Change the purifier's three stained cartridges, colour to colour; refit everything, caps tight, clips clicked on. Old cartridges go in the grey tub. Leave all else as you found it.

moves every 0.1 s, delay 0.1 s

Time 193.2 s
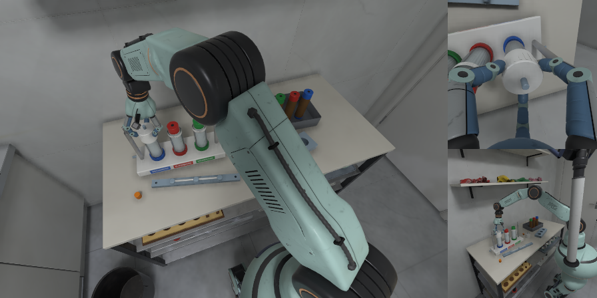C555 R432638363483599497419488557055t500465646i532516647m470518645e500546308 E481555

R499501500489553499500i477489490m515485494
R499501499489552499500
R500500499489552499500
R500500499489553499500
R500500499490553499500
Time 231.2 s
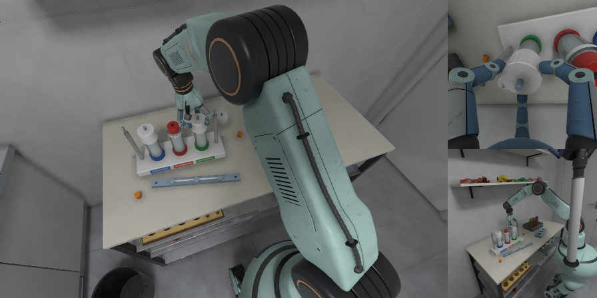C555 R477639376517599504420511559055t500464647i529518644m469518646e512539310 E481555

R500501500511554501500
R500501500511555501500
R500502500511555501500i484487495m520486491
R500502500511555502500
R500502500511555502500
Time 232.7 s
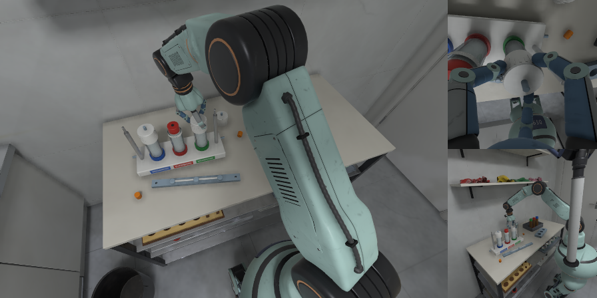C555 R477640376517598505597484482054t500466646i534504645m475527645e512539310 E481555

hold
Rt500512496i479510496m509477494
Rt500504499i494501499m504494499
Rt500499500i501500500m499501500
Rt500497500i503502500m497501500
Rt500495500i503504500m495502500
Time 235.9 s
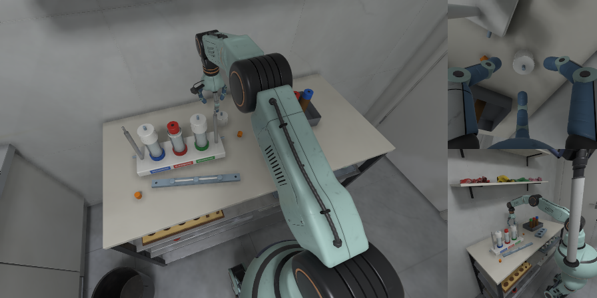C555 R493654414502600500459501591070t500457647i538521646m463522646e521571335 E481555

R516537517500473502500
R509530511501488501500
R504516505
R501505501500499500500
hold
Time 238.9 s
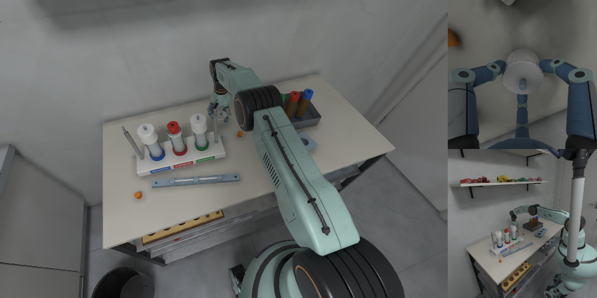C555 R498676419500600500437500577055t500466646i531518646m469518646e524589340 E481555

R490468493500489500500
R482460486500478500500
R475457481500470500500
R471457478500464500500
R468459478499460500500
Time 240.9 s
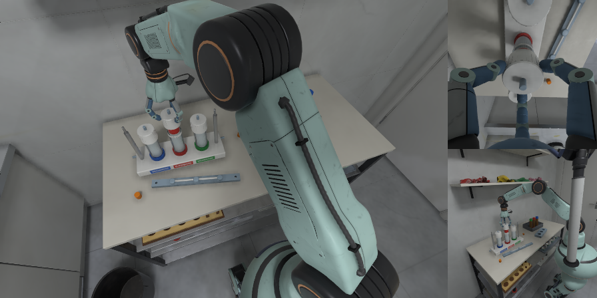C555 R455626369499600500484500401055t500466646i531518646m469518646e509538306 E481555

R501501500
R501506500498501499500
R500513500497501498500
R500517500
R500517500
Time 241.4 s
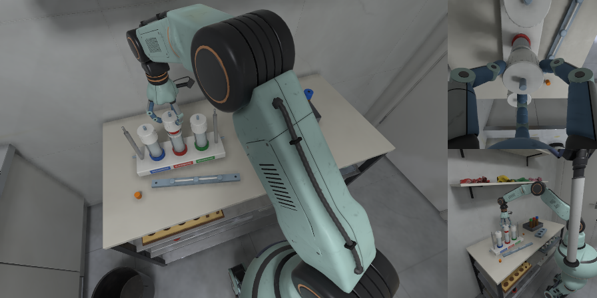C555 R455631369501600498483498401055t500466646i531518646m469518646e508540308 E481555

R500515499
R500512500
R500510500
R500509500
R500508500
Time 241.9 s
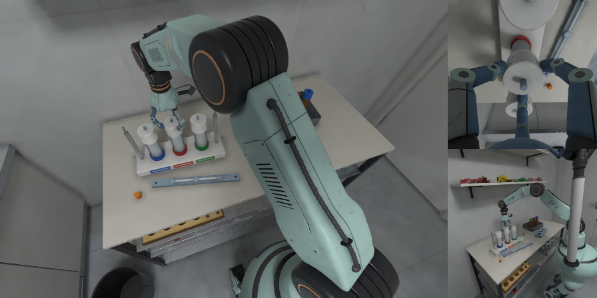C555 R455636370500600498483498401054t500466646i532518646m469518646e507542309 E481555

hold
Ri484492495m517492494
hold
R501500499500502500500t500514496i482491494m520491493
R501500499501513500500t500515495i481489493m521489492
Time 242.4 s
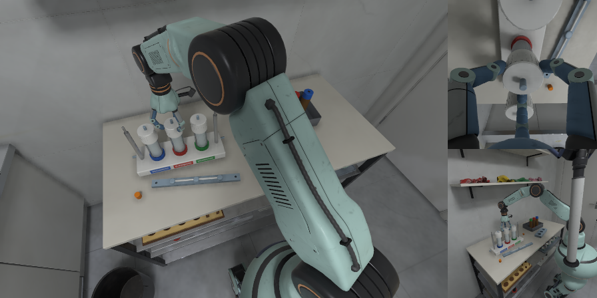C555 R455638369500600498482498402055t500466646i531518646m469518646e507542309 E481555

R501500499502527500500t500516495m522489492
R501500498502540500500
R500500498501549500500
R500500498500554500500
R500500498500555500500
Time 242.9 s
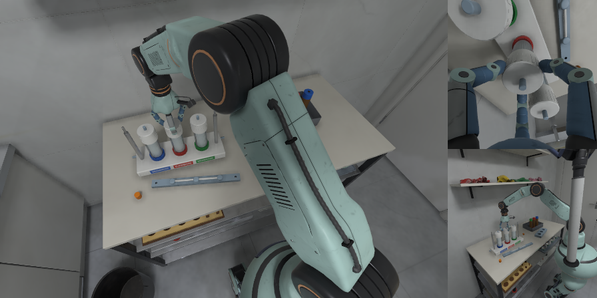C555 R455638369500600500419500441054t500466646i531517646m469517646e507541308 E481555

R500499499500554500500
R500499499500553500500
R500499499500554500500
R500499499500554500500
R500499499500554500500
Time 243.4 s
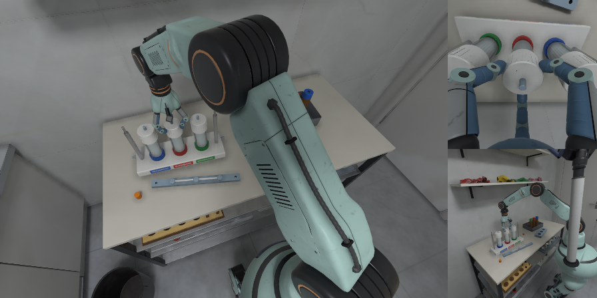C555 R455638369500600500408500538054t500466646i531517646m469518646e507541308 E481555

R500499499500554500500
R500499499501554500500
R500499499501553500500
R500499500500553500500
R500499500500553500500i479490493m521488492
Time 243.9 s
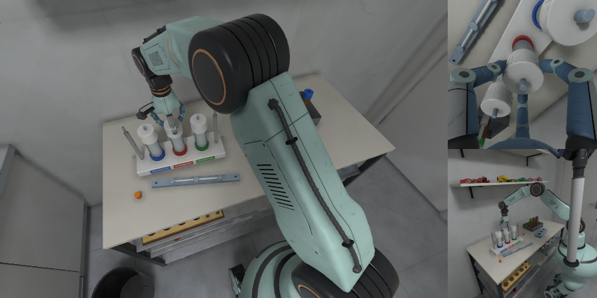C555 R455638369500600500483500599054t500466646i531517646m469518646e507541308 E481555

R500499500500554500500
R501499500500554500500
R501498500500553500500
R501498500500553500500
R501498500500554500500
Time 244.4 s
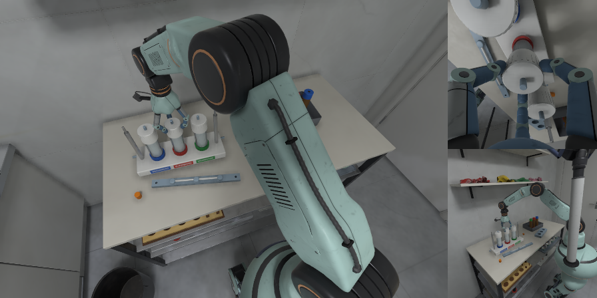C555 R455638369500600500575500566054t500466646i531517646m470518646e507541308 E481555

R501498499500551500500
R501498499500531500500
hold
hold
hold
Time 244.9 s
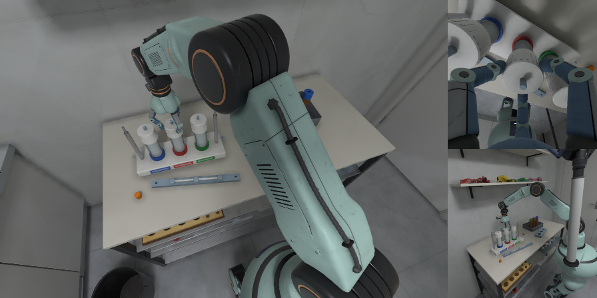C555 R455638369500600500597500523054t500466646i532517646m470518646e507541308 E481555

Rt500508498i489496497m510494497
R501498499500498500500t500499500i499500500m501500500
R501498499500496500500t500498500i502501500m498501500
R501499500499493500500t500496500i503502500m497502500
R501499500499483500500t500493500i505503500m494504500
R501500500500471500500t500493500i505503500m495503500
R500500500500458500500t500496500i502502500
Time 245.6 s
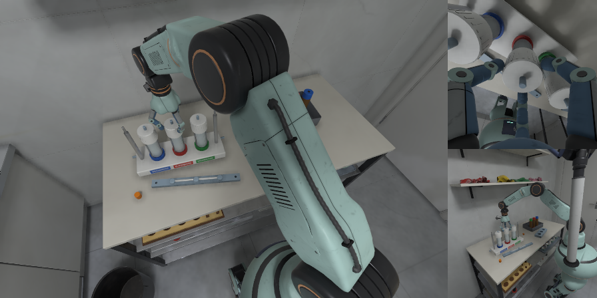C555 R455637369500600500591500542065t500459647i536520646m465520647e507541308 E481555

R500500500500447500500
R500500500500443500500
R500500500500442500500
R500500500500442500500
R500500500500441500500
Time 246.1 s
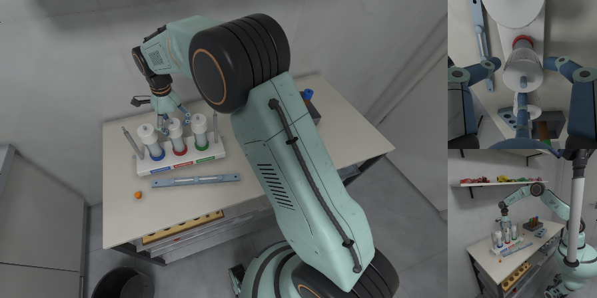C555 R455638369500600500512500599070t500457647i538521646m463522646e507541308 E481555

R500500500500441499500
R500500500500441499500
R500500500500442500500
R500500500500442500500
R500500500500442500500
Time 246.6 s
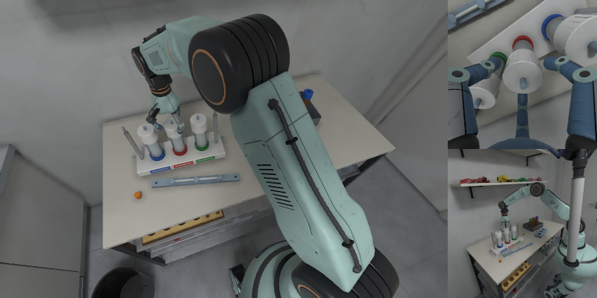C555 R455638369500600500416500554070t500457647i538521646m463522646e507541308 E481555

R500500500499442500500
R500500500500442500500
R500501500500441500500
R500500500500442499500
R500500500500442499500
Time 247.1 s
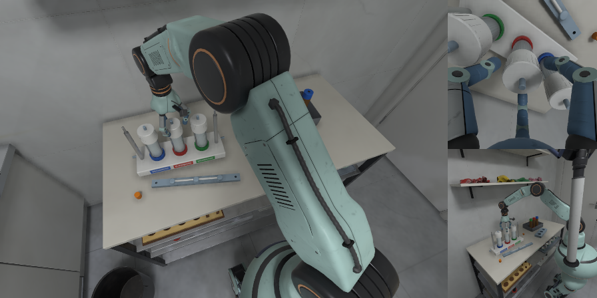C555 R455638369500600500414500448070t500457647i538521646m463522646e507541308 E481555

R499500500500442500500
R500500500500446500500
R500500500500466500500
R500500500500489500500
hold
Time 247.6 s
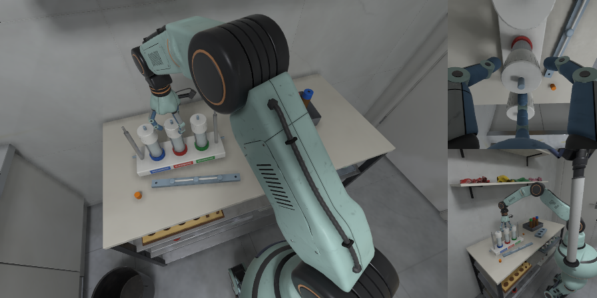C555 R455638369500600500483500402070t500457647i538521646m463522646e507541308 E481555

hold
R500499500500501500500t500505500i496498500m504497500
R500500500500502500500
R500500500500502500500t500505500i496498500
R500500500500503500500t500505500i496498500m504498500
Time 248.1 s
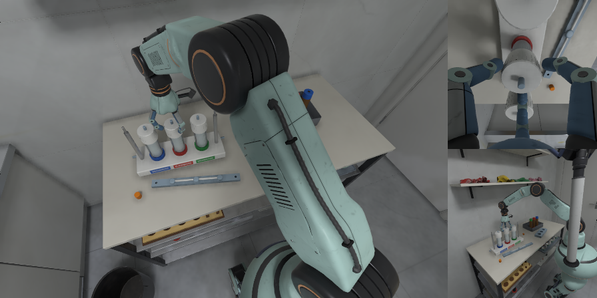C555 R455638369500600500481500402062t500461647i534520646m466519647e507541308 E481555

R500500500500504500500t500505500i496498500m504498500
R500500500500506500500t500500499i496498500m504498500
R500500499500516500500t500499500i496498500m499500500
R500500499500528500500t500505499i496498499m504497499
R501500500500542500500t500513497i489494496m512492496
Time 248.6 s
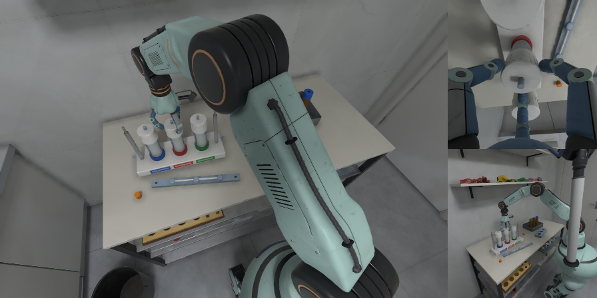C555 R455638369500600500456500410058t500461647i530517647m468519647e507541308 E481555

R500500501500553500500t500519495i483490494m520488493
R500500500500558500500t500519494i481489493m522486491
R500500500500558500500m521485492
R500500500500558500500m520484492
R501500500500558500500
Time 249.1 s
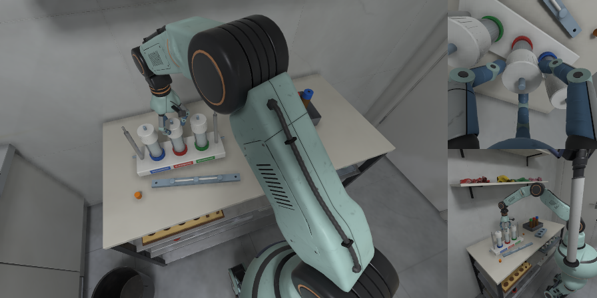C555 R455638369500600500400500495054t500465646i529517646m470520646e507541308 E481555

R501500500500559500500
R501500500500558500500
R501500500500559500500
R501500499500559500500
R501500499500558500500t500517495m519483492
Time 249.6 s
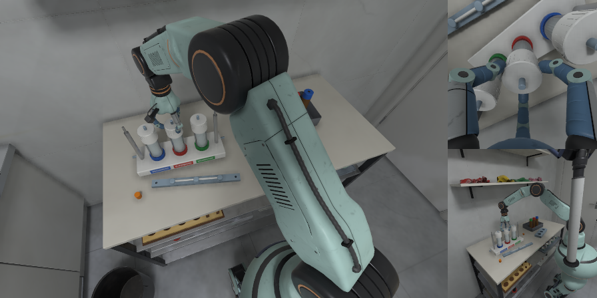C555 R455638369500600500451500587054t500465646i529517646m470520646e507541308 E481555

R502500499500558500500
R502500499500558500500
R502500499500559500500
R501500499500559500500
R501500499500559500500i480489492m518482491
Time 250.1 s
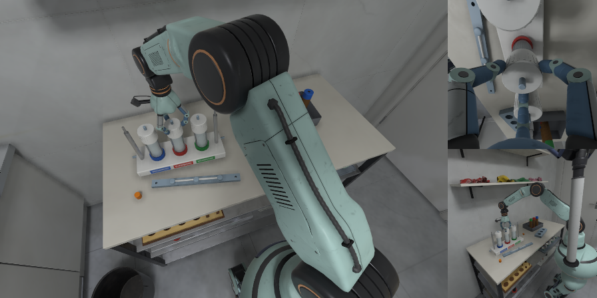C555 R455638369500600500556500583054t500465646i530517646m470520646e507541308 E481555

R501500498500558500500
R501500498500554500500
R501500498500534500500
hold
Ri480490493m517482492
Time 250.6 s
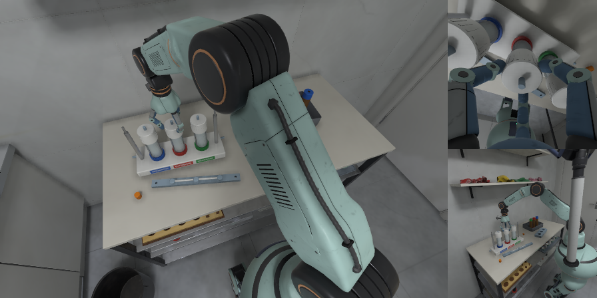C555 R455638369500600501597500523054t500464647i530517646m471519646e507541308 E481555

R500500498499500499500
hold
hold
R501500498500498500500t500513496i485493495m514488495
R501500498500497500500t500505499i495497499m505495499
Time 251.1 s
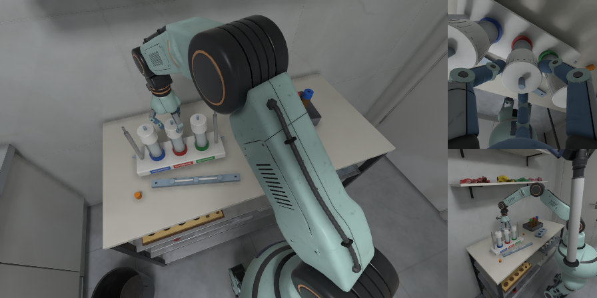C555 R455638369500600500597500523054t500464647i530517646m470519646e507541308 E481555

R500500498500496500500t500499500i501500500m499501500
R500500498500493500500t500497500i503502500m497502500
R500500498500483500500t500495500i504503500m496502500
R500500499500471499500t500494500i506504500m494502500
R500500500500458499500t500496500i506503500
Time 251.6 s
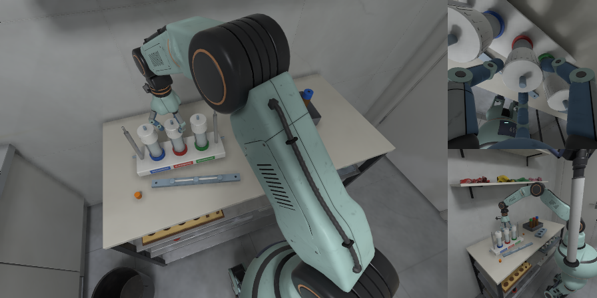C555 R455638369500600500588500547065t500459647i535520646m466521647e507541308 E481555

R500500500499447500500i504502500
R500500500499442500500i501500500
R500500500500442500500m499500500
R500500500500442500500
R500500500500442500500i499500500
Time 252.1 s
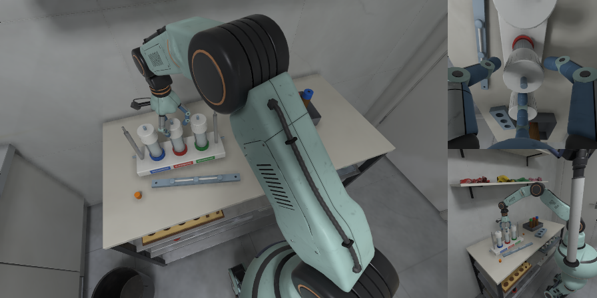C555 R455638369500600500502500600070t500457647i538521646m463522646e507541308 E481555

R500500500500441500500
R500500500500442500500
R500500500499442500500
R500500500499441499500
R500500500500441500500
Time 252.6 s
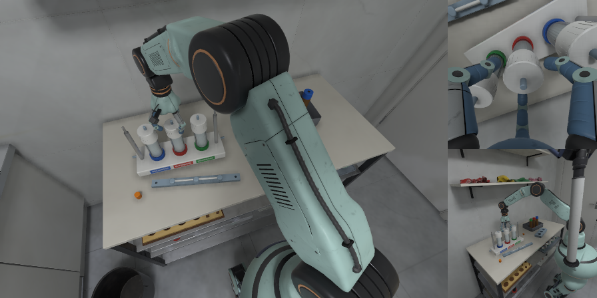C555 R455638369500600500411500545070t500457647i537522646m463522646e507541308 E481555

R500500500500442500500
R500500500500442500500
R499500500500441500500
R500500500500442500500
R500500500500442500500
